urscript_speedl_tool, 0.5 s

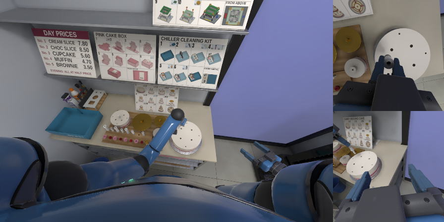R 483 649 198, -36 41 84, 92 -1 40, 94. L 97 723 404, 16 94 30, 88 1 -48, 23. Base. Camera 940, 0 82 58, 100 0 0

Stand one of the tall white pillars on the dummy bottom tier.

speedl(in_tool([0.000, 0.000, 0.000, 0.00, 0.00, 0.00]), a=5) # right
rq_move(0) # right
speedl(in_tool([0.088, 0.172, 0.073, -0.10, 0.00, 0.26]), a=5) # left
rq_move(255) # left
set_base([0.000, 0.000, 0.000])
